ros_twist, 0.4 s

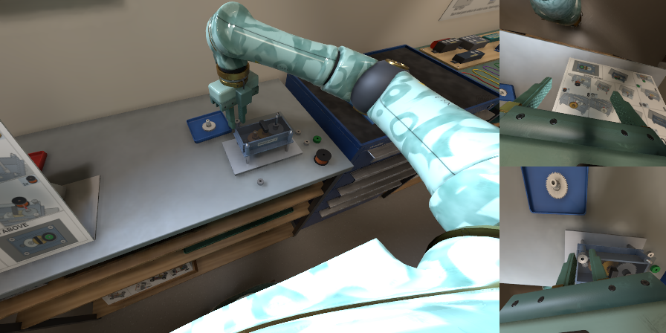R 553 -135 925, 0 0 -100, 33 -94 0, 25. L 402 337 1105, 0 -1 -100, 1 100 -1, 110. Base. Head -21 55. Camera 170 -26 1277, 53 -20 -82, -36 -93 0

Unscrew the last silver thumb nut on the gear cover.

right_twist: {linear: {x: 0.000, y: -0.001, z: 0.000}, angular: {x: 0.01, y: -0.01, z: -2.22}}
right_gripper: {position: 0.025}
left_twist: {linear: {x: 0.000, y: 0.000, z: 0.000}, angular: {x: 0.00, y: 0.00, z: 0.00}}
left_gripper: {position: 0.110}
cmd_vel: {linear: {x: 0.000, y: 0.000}, angular: {z: 0.000}}
head: {pan: 0.00, tilt: 0.00}
